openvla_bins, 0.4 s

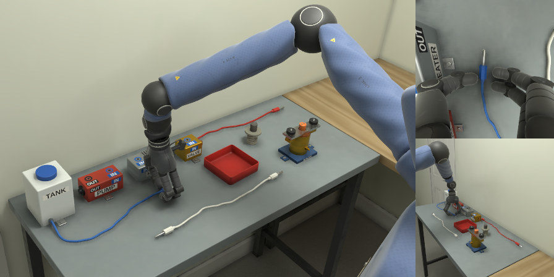R -132 158 1639, 2 79 61, 54 50 -68, 25, tips 0 -25 159, 15 23 160, -15 23 160. Base. Camera 1072, 6 -82 -56

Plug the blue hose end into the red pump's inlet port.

126 132 130 128 128 128 43 128 128 128 128 128 128 128 128 128 128 128 128
